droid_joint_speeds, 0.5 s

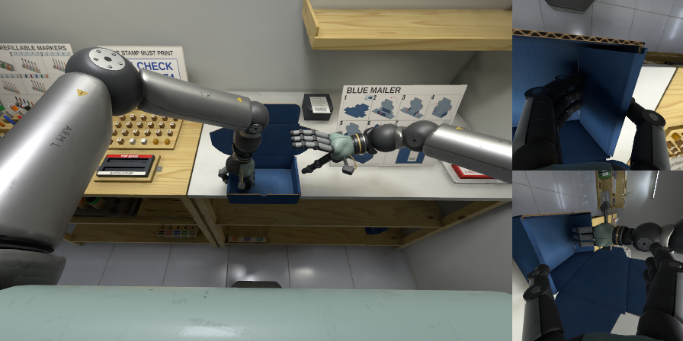R joints 76 63 -99 99 -21 45 52, 519 -132 183, -1 94 -34, -1 34 94, 126, tips 0 -84 141, 23 81 143, 0 80 144, -23 80 143. L joints 95 5 -122 86 -71 5 80, 516 78 37, 0 22 -98, -1 98 22, 44, tips 0 31 144, 23 -31 146, 0 -31 146, -23 -31 146. Torso joints 753. Base. Head 1 55. Camera 127 -1 668, 57 1 -82, 1 -100 0

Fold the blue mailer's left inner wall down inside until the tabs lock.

[0.02, 0.02, 0.01, 0.01, -0.02, 0.02, 0.00, 0.12, 0.000, 0.016, 0.001, 0.000, -0.033, 0.002, 0.000, -0.034, 0.001, 0.000, -0.032, 0.000, -0.01, -0.01, -0.01, -0.02, 0.00, 0.00, -0.01, 0.82, 0.000, -0.012, -0.001, 0.000, 0.006, 0.001, 0.000, 0.008, 0.000, 0.000, 0.011, 0.001, 0.000, 0.000, 0.000, 0.000, 0.00, 0.00]
